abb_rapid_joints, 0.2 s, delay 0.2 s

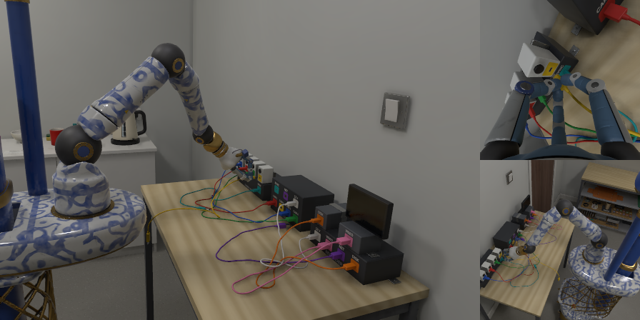R joints -11 43 21 107 63 -34 129, 646 203 95, 73 -1 -68, -68 0 -73, 4, tips 0 -6 142, 12 2 144, -12 3 144. Torso joints 512. Base. Camera 59 -1050 547, 38 88 -27, 92 -39 4
MoveAbsJ [-10.7,43.4,21.1,106.8,63.2,-33.8,128.5], vmax, fine, tool0;
g_MoveTo 4.5;
Set_thumb [0.0,-5.6,142.1];
Set_index [12.2,2.5,144.4];
Set_middle [-12.3,2.9,144.4];
Set_torso [512.2];
Set_base [0.0,0.0,0.0];

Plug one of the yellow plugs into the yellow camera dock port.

g_MoveTo 0.0;
Set_thumb [0.0,-4.8,141.8];
Set_index [-4.9,1.5,135.4];
Set_middle [3.8,1.1,136.3];
